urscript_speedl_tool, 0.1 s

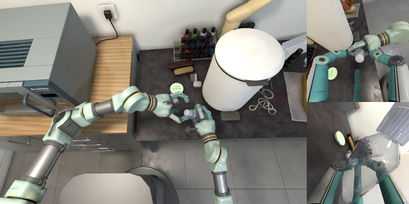R 141 784 309, -19 15 97, 71 -67 24, 0, tips 0 -6 146, 7 5 145, -7 4 144. L 57 673 255, 77 64 6, 27 -23 -93, 65, tips 0 41 146, 35 -20 146, -35 -20 146. Camera 911, -9 91 40, 100 10 0

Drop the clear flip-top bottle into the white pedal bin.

speedl(in_tool([-0.007, 0.047, -0.013, 0.01, -0.02, -0.15]), a=5) # right
rq_move(255) # right
set_thumb([0.000, 0.000, 0.000]) # right
set_index([0.000, 0.000, 0.000]) # right
set_middle([0.000, 0.000, 0.000]) # right
speedl(in_tool([-0.009, 0.001, 0.005, 0.00, 0.00, 0.00]), a=5) # left
rq_move(136) # left
set_thumb([0.000, 0.000, 0.000]) # left
set_index([0.000, 0.000, 0.000]) # left
set_middle([0.000, 0.000, 0.000]) # left
